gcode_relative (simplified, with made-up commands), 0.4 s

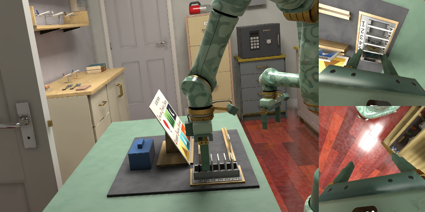R 383 -148 769, 0 0 -100, 0 100 0, 110. L 169 602 896, 0 1 -100, -64 77 1, 57. Base. Camera -423 1314 1271, 71 -67 -22, -70 -70 -11

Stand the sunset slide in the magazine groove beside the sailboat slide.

T2 G91 G1 X0.1 Y0.2 Z12.5 A0.0 B0.0 C0.0 S63.6
